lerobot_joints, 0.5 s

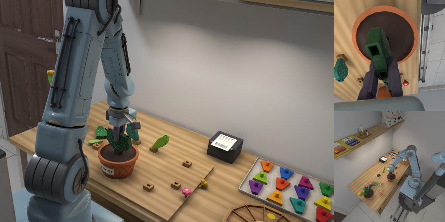R joints -16 17 2 135 -9 33 -81, 387 100 918, -1 0 -100, -100 0 1, 17. Torso joints 491. Camera -291 -461 1439, 79 44 -42, 52 -85 10
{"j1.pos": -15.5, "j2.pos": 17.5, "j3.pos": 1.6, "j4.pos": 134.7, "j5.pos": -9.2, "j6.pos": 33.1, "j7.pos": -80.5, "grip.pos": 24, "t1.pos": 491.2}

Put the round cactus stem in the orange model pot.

{"j1.pos": -15.4, "j2.pos": 17.5, "j3.pos": 1.6, "j4.pos": 134.6, "j5.pos": -9.2, "j6.pos": 33.1, "j7.pos": -80.5, "grip.pos": 44, "t1.pos": 491.3}
